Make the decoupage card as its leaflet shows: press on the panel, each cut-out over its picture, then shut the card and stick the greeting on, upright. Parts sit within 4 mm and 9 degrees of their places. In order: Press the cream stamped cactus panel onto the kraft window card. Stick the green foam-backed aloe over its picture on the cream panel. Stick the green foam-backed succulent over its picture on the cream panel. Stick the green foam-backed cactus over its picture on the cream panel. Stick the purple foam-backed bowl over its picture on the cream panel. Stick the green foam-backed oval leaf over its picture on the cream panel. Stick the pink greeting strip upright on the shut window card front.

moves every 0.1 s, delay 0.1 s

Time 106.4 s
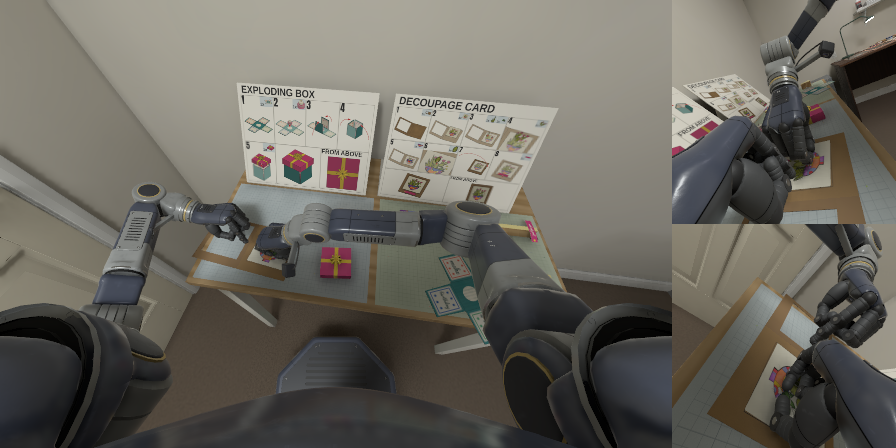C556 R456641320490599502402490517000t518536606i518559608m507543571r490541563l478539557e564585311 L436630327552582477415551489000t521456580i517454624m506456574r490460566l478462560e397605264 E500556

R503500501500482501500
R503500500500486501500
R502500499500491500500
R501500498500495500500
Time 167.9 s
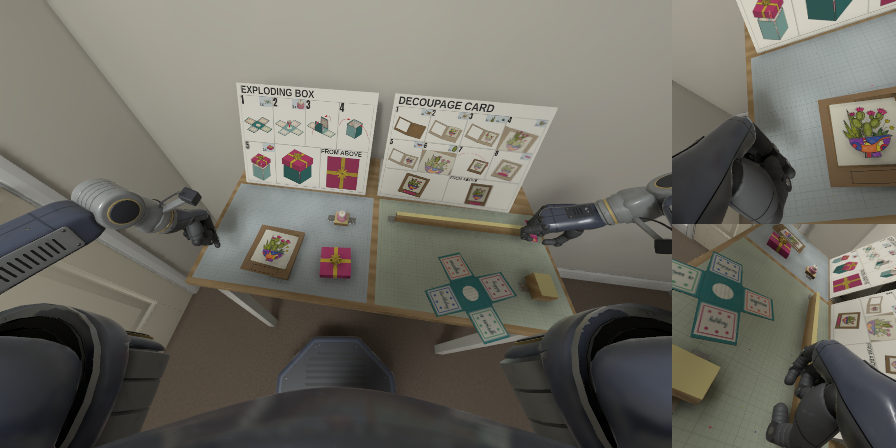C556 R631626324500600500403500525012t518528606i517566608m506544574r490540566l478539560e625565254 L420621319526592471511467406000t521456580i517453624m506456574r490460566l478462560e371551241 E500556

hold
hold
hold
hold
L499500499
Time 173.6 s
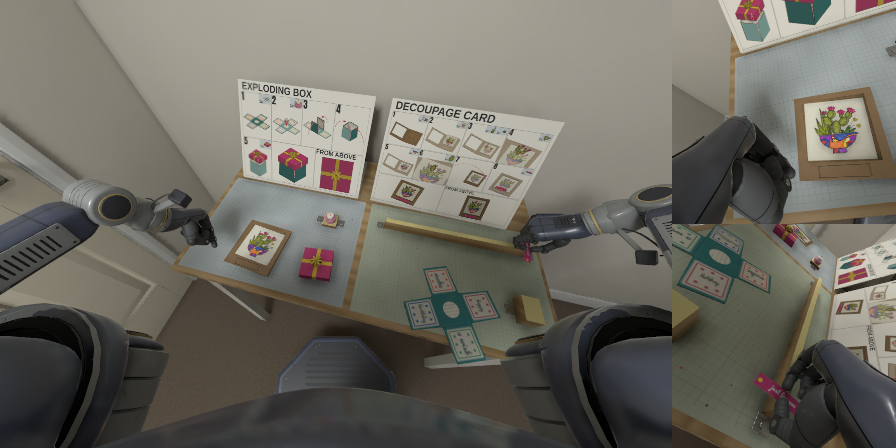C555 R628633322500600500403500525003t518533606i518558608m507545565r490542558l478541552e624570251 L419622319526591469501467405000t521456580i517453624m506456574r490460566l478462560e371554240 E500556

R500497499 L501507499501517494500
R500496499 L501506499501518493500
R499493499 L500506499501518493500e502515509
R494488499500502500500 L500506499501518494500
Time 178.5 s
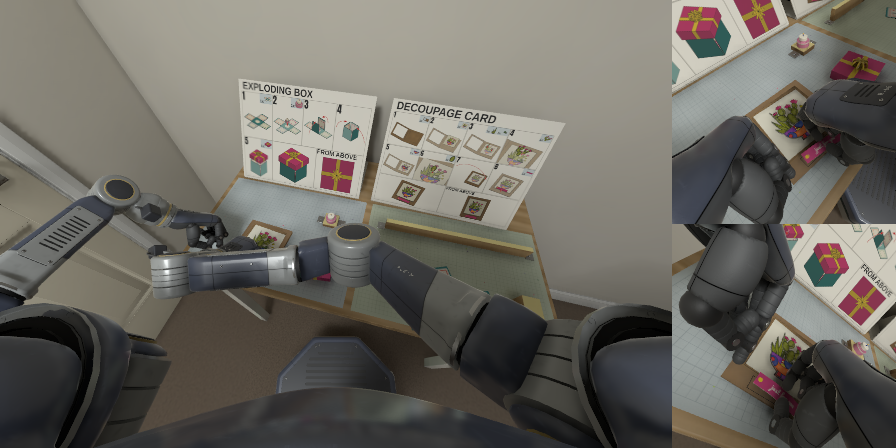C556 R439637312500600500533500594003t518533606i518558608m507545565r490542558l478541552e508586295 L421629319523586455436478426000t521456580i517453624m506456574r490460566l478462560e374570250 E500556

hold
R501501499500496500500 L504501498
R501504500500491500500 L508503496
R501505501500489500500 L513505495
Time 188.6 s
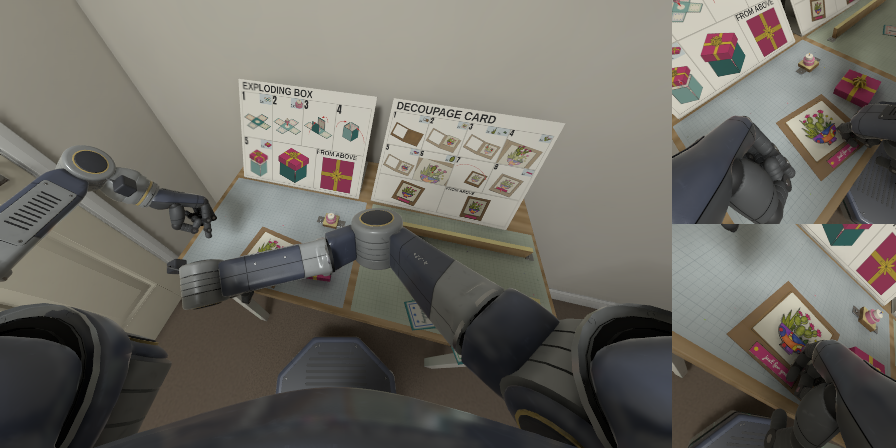C556 R448640297494598480528521594021t517521606i517572607m507543574r490540566l479539559e519586303 L418615322523586455436479426000t521456580i517452624m506456574r490460566l478462560e373563252 E500556

hold
R500498499
R499495499i500501501
R494493502
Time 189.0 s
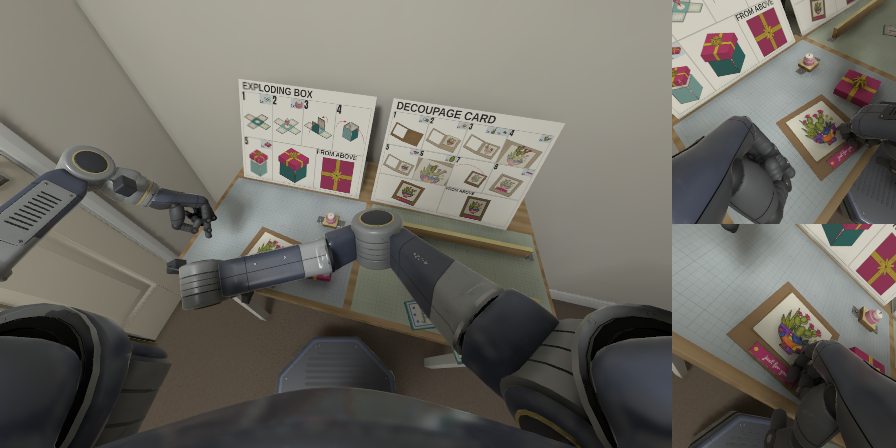C556 R448639297494598480528521594021t517521606i517572608m507543574r490540566l479539559e518586303 L418615322523586455436479426000t521456580i517452624m506456574r490460566l478462560e373563252 E500556

R490494504
R489498505
R491501504
R495503502
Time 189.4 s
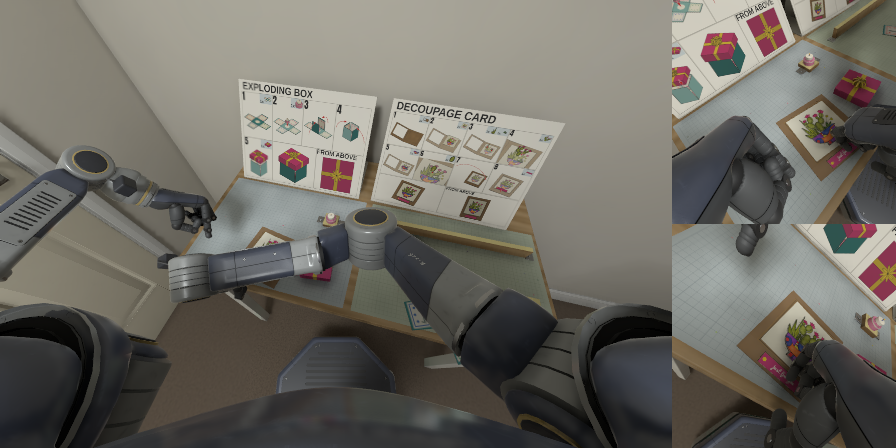C556 R443638299494598480528521594021t517521606i517572608m507543574r490540566l479539559e515584302 L418615322523586455436479426000t521456580i517452624m506456574r490460566l478462560e373563252 E500556

R499504500
R501504499
R501503499
R501502499
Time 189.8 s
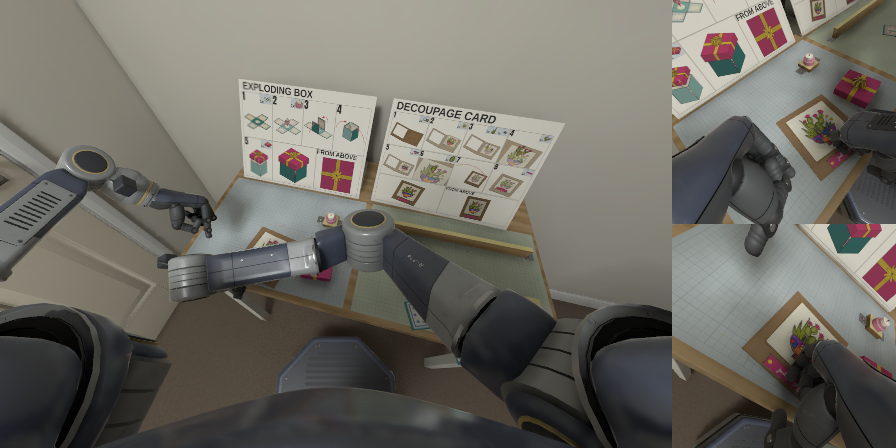C556 R442640300494598480528521594021t517521606i517572607m507543574r490540566l479539559e514585301 L418615322523586455436479426000t521456580i517452624m506456574r490460566l478462560e373563252 E500556

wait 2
R501500498
R501497498
R502493499
R503487499
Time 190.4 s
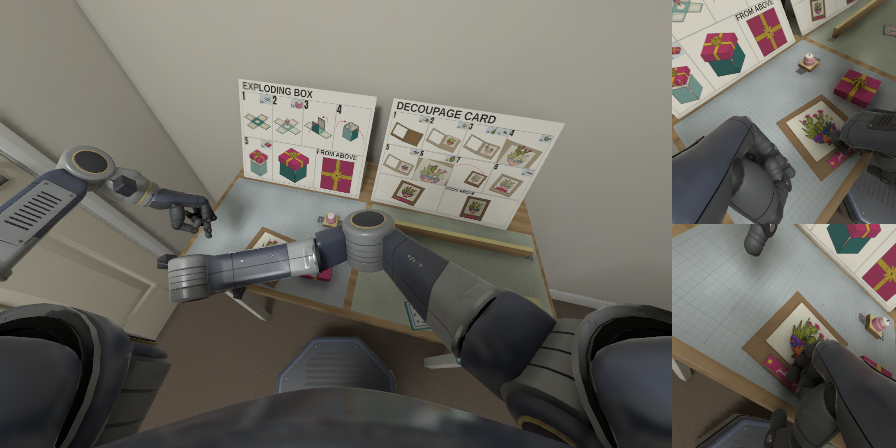C556 R442639300494598480528521594021t517521606i517572608m507543574r490540566l479539559e515584301 L418615322523586455436479426000t521456580i517452624m506456574r490460566l478462560e373563252 E500556

R507481499e502491507
R511476498
R515471498
R518467497e509484512
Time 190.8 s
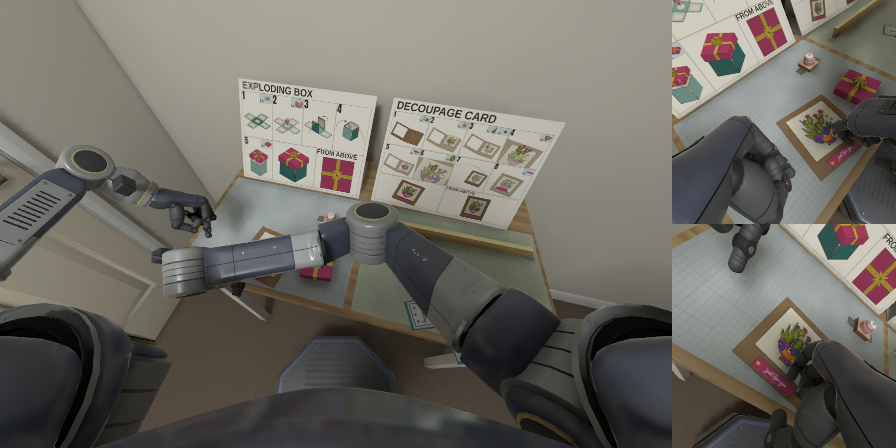C556 R445631300494598480528521594021t517521606i517572608m507543574r490540566l479539559e516581304 L418615322523586455436479426000t521456580i517452624m506456574r490460566l478462560e373563252 E500556

R518468497e509474515
R517472497e508471514
R513480498e506476510
R508487498e503485505
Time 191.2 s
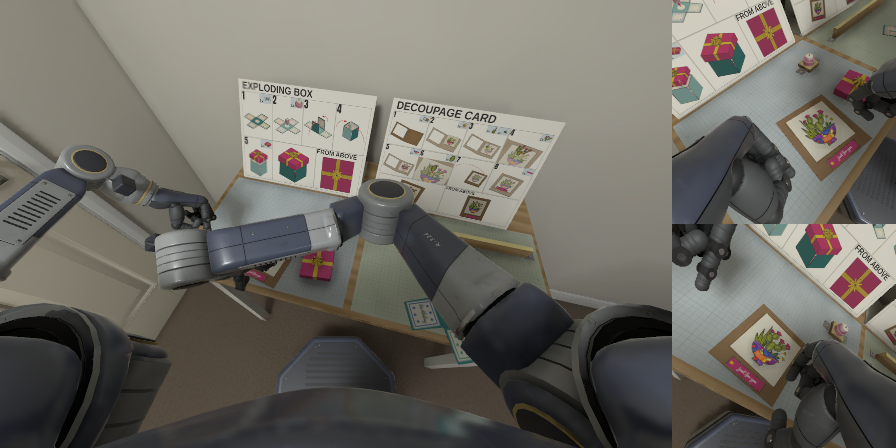C556 R452618299494598480528521594021t517521606i517572608m507543574r490540566l479539559e520572310 L418615322523586455436479426000t521456580i517452624m506456574r490460566l478462560e373563252 E500556

R504493499e501493502
hold
R501500499
hold
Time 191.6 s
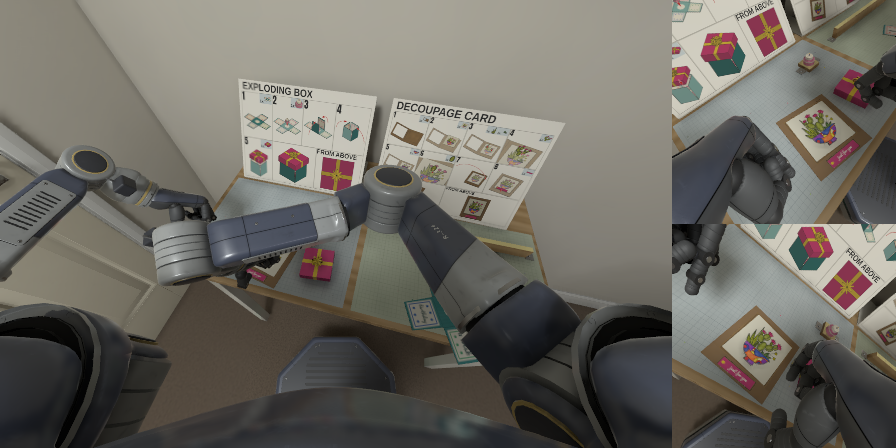C556 R454615298494598480528521594021t517521606i517572608m507543574r490540566l479539559e521568311 L418615322523586455436479426000t521456580i517452624m506456574r490460566l478462560e373563252 E500556

hold
hold
hold
hold
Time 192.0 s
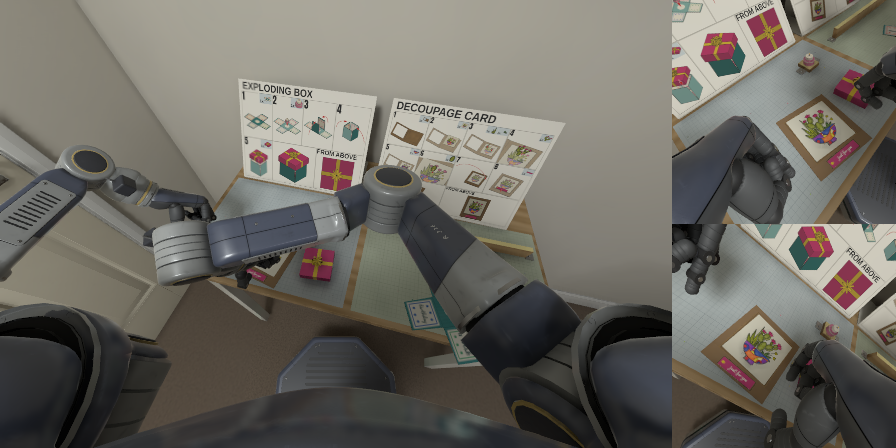C556 R454615298494598480528521594021t517521606i517572608m507543574r490540566l479539559e521568311 L418615322523586455436479426000t521456580i517452624m506456574r490460566l478462560e373563252 E500556

hold
hold
hold
hold
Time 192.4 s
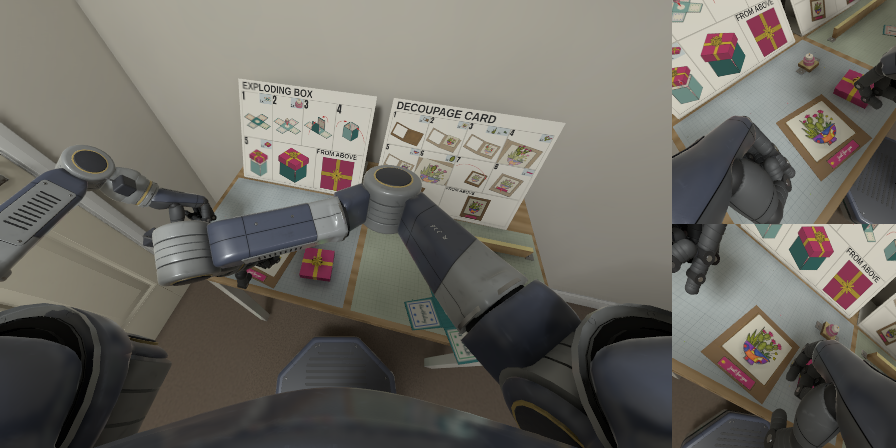C556 R454615298494598480528521594021t517521606i517572608m507543574r490540566l479539559e521568311 L418615322523586455436479426000t521456580i517452624m506456574r490460566l478462560e373563252 E500556

done
